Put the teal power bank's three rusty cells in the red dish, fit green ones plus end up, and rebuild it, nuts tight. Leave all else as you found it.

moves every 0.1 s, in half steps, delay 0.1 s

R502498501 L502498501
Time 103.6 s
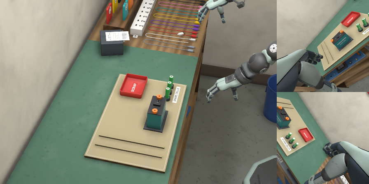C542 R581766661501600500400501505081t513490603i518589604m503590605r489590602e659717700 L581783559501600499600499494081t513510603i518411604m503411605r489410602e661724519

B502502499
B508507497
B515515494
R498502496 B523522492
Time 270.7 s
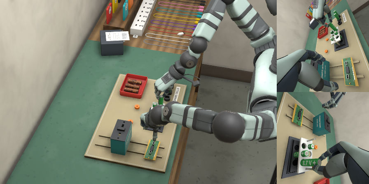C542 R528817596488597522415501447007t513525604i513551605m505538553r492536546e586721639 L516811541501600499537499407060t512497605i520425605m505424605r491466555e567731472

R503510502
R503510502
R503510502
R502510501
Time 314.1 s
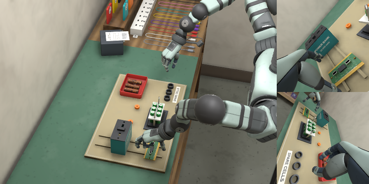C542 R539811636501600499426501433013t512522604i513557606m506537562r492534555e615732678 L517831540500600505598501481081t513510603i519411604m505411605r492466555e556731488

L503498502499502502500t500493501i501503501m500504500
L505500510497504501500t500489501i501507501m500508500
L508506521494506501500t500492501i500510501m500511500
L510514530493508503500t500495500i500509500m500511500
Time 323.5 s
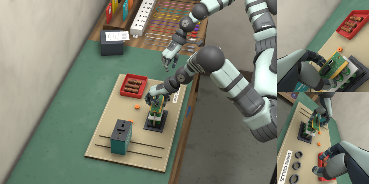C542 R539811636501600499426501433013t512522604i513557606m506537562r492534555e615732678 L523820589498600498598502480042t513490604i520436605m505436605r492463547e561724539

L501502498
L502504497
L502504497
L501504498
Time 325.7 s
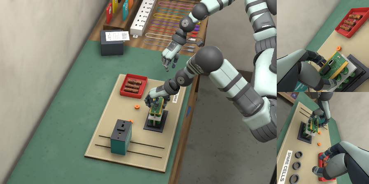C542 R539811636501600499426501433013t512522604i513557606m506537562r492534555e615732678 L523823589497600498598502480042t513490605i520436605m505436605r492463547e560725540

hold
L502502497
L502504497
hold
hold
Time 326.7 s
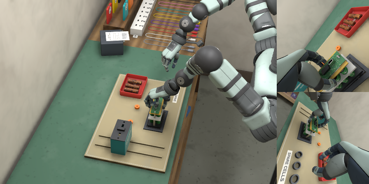C542 R539811636501600499426501433013t512522604i513557606m506537562r492534555e615732678 L523823589497600498598502480042t513490605i520436605m505436605r492463547e560725540

L504496498
hold
hold
hold
L501498498
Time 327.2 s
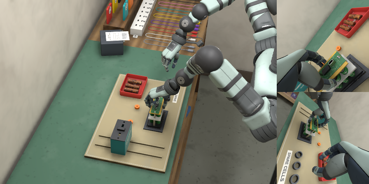C542 R539811636501600499426501433013t512522604i513557606m506537562r492534555e615732678 L523823589497600498598502480042t513490605i520436605m505436605r492463547e560725540

L500496496
hold
L502498497
L501500498
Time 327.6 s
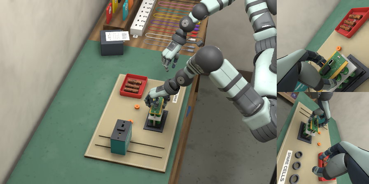C542 R539811636501600499425501433013t512522604i513557606m506537562r492534555e615732678 L523822589497600498598502480042t513490605i520436605m505436605r492463547e560725540

hold
L499498497
hold
L504498498
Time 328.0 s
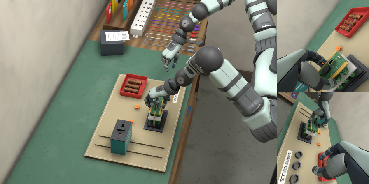C542 R539811636501600499426501433013t512522604i513557606m506537562r492534555e615732678 L523823589497600498598502480042t513490605i520436605m505436605r492463547e560725540

hold
hold
hold
L501500498
hold
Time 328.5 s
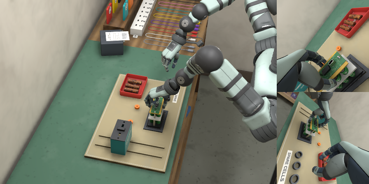C542 R539811636501600499426501433013t512522604i513557606m506537562r492534555e615732678 L523823589497600498598502480042t513490605i520436605m505436605r492463547e560725540

L502502497
L502504497
hold
hold
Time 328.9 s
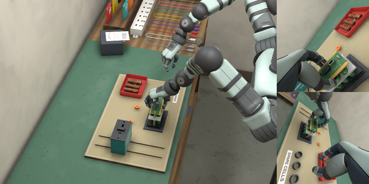C542 R539811636501600499426501433013t512522604i513557606m506537562r492534555e615732678 L523823589497600498598502480042t513490605i520436605m505436605r492463547e560726540

hold
L501504498
L501508498
L501510498503500499500
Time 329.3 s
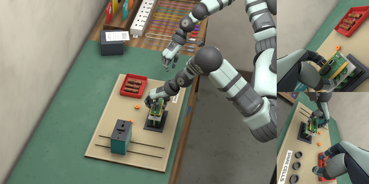C542 R539811636501600499426501433013t512522604i513557606m506537562r492534555e615732678 L523824589497600498598502480042t513490605i520436605m505436605r492463547e559726541

L501510498
L502506497
hold
hold
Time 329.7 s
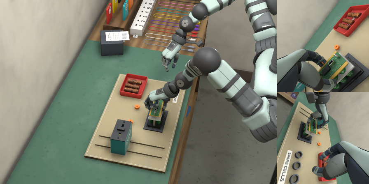C542 R539811636501600499426501433013t512522604i513557606m506537562r492534555e615732678 L523826589498600499598502480042t513490605i520436605m505436605r492463547e559727541

Lt500494500i500503500m500503500
Lt499500500i500501500m500501500
Lt500501500i500499500m500499500
hold
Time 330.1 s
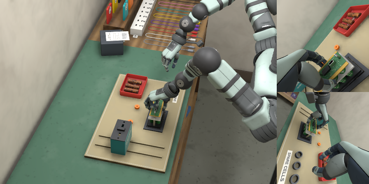C542 R539811636501600499426501433013t512522604i513557606m506537562r492534555e615732678 L523826589498600499598502480044t512492605i520436605m505435606r492463547e559727541

Lt501500500i500499500m500499500
Lt500501500i500498500m500498500
Lt500505500i500495500m500495500
Lt500507500i500491500m500490500r500501504
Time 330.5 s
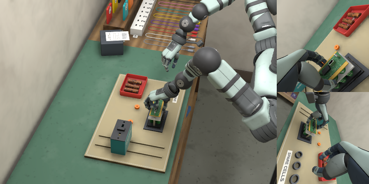C542 R539811636501600499426501433013t512522604i513557606m506537562r492534555e615732678 L523826589498600499598502480048t513494605i520433605m505433606r492463547e559727541

Lt500509500i500488500m500488500r500502505
Lt500510500i500488500m500488500r500502506
Li500491500m500491500r500501504
Lt500503500i500495500r500501503
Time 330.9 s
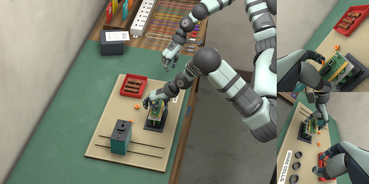C542 R539811636501600499426501433013t512522604i513557606m506537562r492534555e615732678 L523826589498600499598502480074t513505605i520419605m505419606r492466553e559727541

hold
Lt500499500
Lr500500501
hold
L501492498
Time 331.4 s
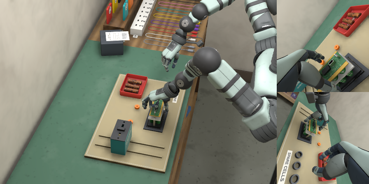C542 R539811636501600499426501433013t512522604i513557606m506537562r492534555e615732678 L523826589498600499598502480076t513505605i520417605m505417606r492466555e559727541

L502478497
L498460492
L489444484
L472450466
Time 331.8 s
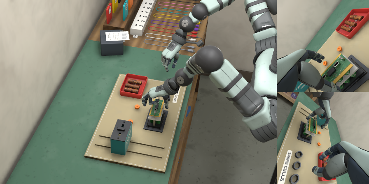C542 R539811636501600499426501433013t512522604i513557606m506537562r492534555e615732678 L522818588498600499598502480076t513505605i520417605m505417606r492466556e561723537

L449470442500502500500e482494432
L431490426
L424498419
L423500416501500498500
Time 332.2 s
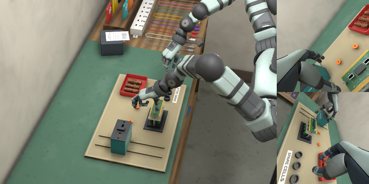C542 R539811636502600499426501433013t512522604i513557606m506537562r492534555e615732678 L508815574498600499598502479076t513505605i520417605m505417606r492466556e557722521

L425498417
L429498422500502500500
L436498429
L451502443
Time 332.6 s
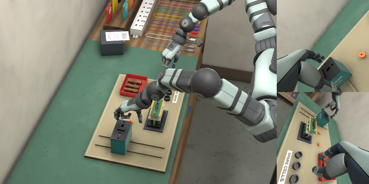C542 R539811636501600499425501433013t512522604i513557606m506537562r492534555e615732678 L493815558499600499598501478076t513505605i520417605m505417606r492466556e554726508

L472510466500500500500
L488512485
hold
hold
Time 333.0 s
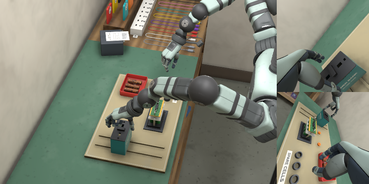C542 R539811636501600499425501433013t512522604i513557606m506537562r492534555e615732678 L488817553499600499598500478076t513505605i520417605m505417606r492466556e553728506

hold
hold
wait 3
L502498501
hold
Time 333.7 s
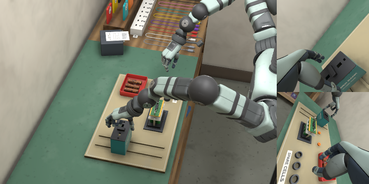C542 R539811636501600499426501433013t512522604i513557606m506537562r492534555e615732678 L488817553499600499598501478076t513505605i520417605m505417606r492466556e553728506

hold
hold
L503510499
L504522500
L504530500
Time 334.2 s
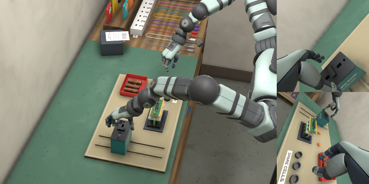C542 R539811636501600499426501433013t512522604i513557606m506537562r492534555e615732678 L489818554499600499598501478076t513505605i520417605m505417606r492466556e552729506

L503530499
L503528499
L503522499
L503512499
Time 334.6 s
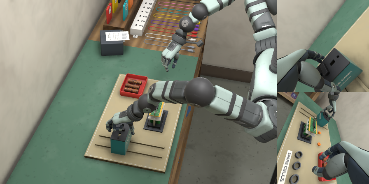C542 R539811636502600499426501433013t512522604i513557606m506537562r492534555e615732678 L489825554499600499598500478076t513505605i520417605m505417606r492466556e549732507

hold
L501498498
hold
Lt500499500i500502500m500500499
Lt500495500i500505500m500504499
Lt500492500i500508500m500507500
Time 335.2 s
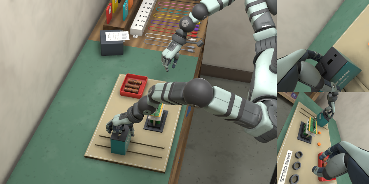C542 R539811636501600499426501433013t512522604i513557606m506537562r492534555e615732678 L489826554499600499598501478072t513503605i520419605m505418605r492466556e549732508

Lt500490500i500510500m500510500
Lt500491500i500505500m500510500
Lt500497500i500505500m500505500
Lt500501500i500501500m500501500
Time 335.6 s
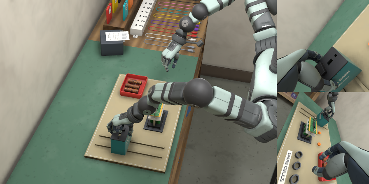C542 R539811636501600499426501433013t512522604i513557606m506537562r492534555e615732678 L489826554499600499598501478057t513496605i520427605m505427605r492466556e549732508

Lt500496500i500503500m500502500r500500499
Lt500492500r500500497
L503488499m500503500
L503472499i499504500
L503444499m500504500r500500498
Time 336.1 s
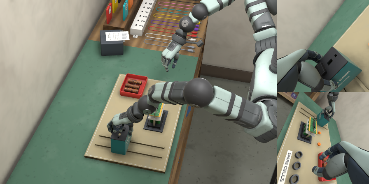C542 R539811636502600499426501433013t512522604i513557606m506537562r492534555e615732678 L489823554499600499598500478055t513495605i520427605m505427605r492466553e550731507

L506422502r500500498e525468487
L518410513i500504500r500500498e532462494
L531410526
L548428544m500503499r500499498
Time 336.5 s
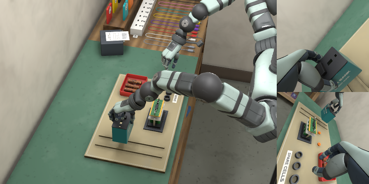C542 R539811636502600499426501433013t512522604i513557606m506537562r492534555e615732678 L492806557499600499598501478055t513495605i520428605m505428606r492466551e557722506

L563450561
L571474571
L575490573
L575498573r500499499
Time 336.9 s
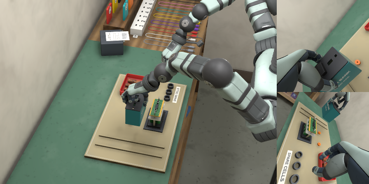C542 R539811636501600499426501433013t512522604i513557606m506537562r492534555e615732678 L506799571499600499598501478055t513495605i520428605m505427605r492465549e564716516

L573498572
L570498565
L562502558501498498500
L545516540
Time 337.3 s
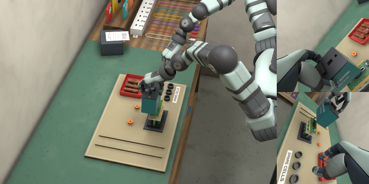C542 R539811636501600499426501433013t512522604i513557606m506537562r492534555e615732678 L521799586499600499598501479055t513495605i520428605m505427605r492464548e569713528

L527530524
L512534507
L503528499
L502514497
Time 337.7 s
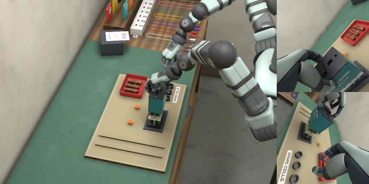C542 R539811636502600499426501433013t512522604i513557606m506537562r492534555e615732678 L524806590500600499598500479055t513495605i520428605m505427605r492464548e567716534

hold
hold
hold
hold
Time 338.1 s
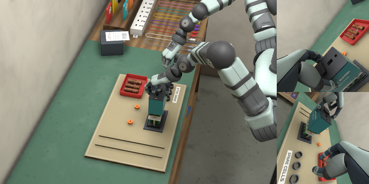C542 R539811636501600499426501433013t512522604i513557606m506537562r492534555e615732678 L524806590500600499598500479055t513495605i520428605m505427605r492464548e567716534

hold
L499500497
L499500494
L500498496
hold
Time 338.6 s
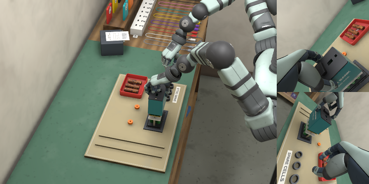C542 R539811636501600499426501433013t512522604i513557606m506537562r492534555e615732678 L524806589500600499598500479055t513495605i520428605m505427605r492464548e567716533

hold
hold
L499500497
L498504496502500501500
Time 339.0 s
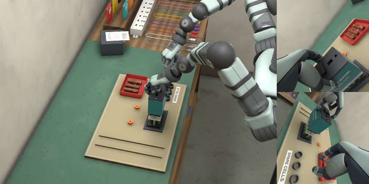C542 R539811636501600499426501433013t512522604i513557606m506537562r492534555e615732678 L524806590500600499598500479055t513495605i520428605m505427605r492464548e567716534

L500508496
L502510497
L502510497
L501510498
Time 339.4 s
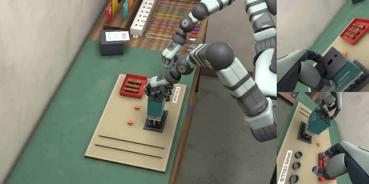C542 R539811636501600499426501433013t512522604i513557606m506537562r492534555e615732678 L523809589499600500598501479055t513495605i520428605m505427605r492464548e566717534

L501510498
L502510497
L502510497
L502510497
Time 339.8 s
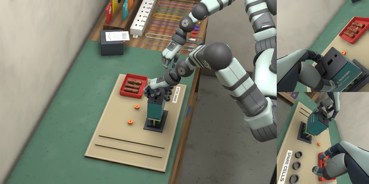C542 R539811636501600499426501433013t512522604i513557606m506537562r492534555e615732678 L523812589499600500598501479055t513495605i520428605m505427605r492464548e565718535

L502508497
L502510497
L501510498
L501510498
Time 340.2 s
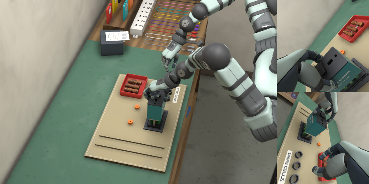C542 R539811636501600499426501433013t512522604i513557606m506537562r492534555e615732678 L523814589499600500598501479055t513495605i520428605m505427605r492464548e564719536

L503510499
L504510498
L502510497
L502510497e487512501
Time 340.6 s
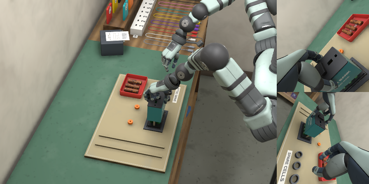C542 R539811636501600499426501433013t512522604i513557606m506537562r492534555e615732678 L523816589499600500598501479055t513495605i520428605m505427605r492464548e563721537

L501510498
L501508498
L502508497
L502510497
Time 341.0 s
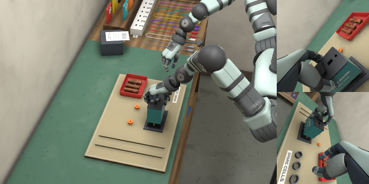C542 R539811636501600499426501433013t512522604i513557606m506537562r492534555e615732678 L523819589499600500598501479055t513495605i520428605m505427605r492464548e561722537

L502510497
L501510498
L501510498
L501510498
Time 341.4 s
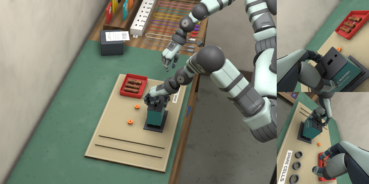C542 R539811636501600499426501433013t512522604i513557606m506537562r492534555e615732678 L523821589499600500598501479055t513495605i520428605m505427605r492464548e561724539

L502506497
hold
hold
hold
hold
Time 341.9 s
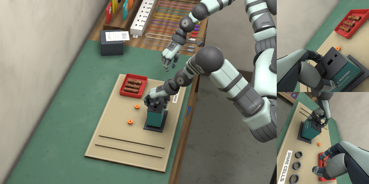C542 R539811636501600499426501433013t512522604i513557606m506537562r492534555e615732678 L523822589499600500598501479055t513495605i520428605m505427605r492464548e560724539

hold
L503498499
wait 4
L504500498501500503500
L504502498
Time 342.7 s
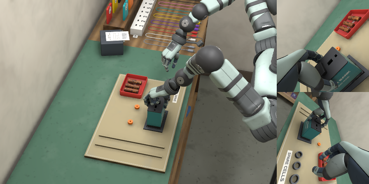C542 R539811636501600499426501433013t512522604i513557606m506537562r492534555e615732678 L523822590499600500598501479055t513495605i520428605m505427605r492464548e560724539

L504502498
L502504497
L502504497
L501504498500498500500
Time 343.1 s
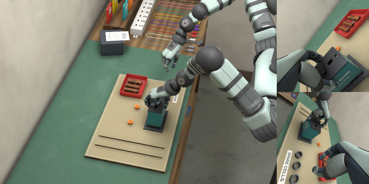C542 R539811636501600499426501433013t512522604i513557606m506537562r492534555e615732678 L524823589498600500598502479055t513495605i520428605m505427605r492464548e560725540

L501502498
hold
L502500497
hold
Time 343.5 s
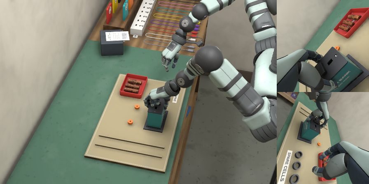C542 R539811636501600499426501433013t512522604i513557606m506537562r492534555e615732678 L524824590498600500598502480055t513495605i520428605m505427605r492464548e560725541

hold
hold
L501498498498500499500
L500500500497500498500
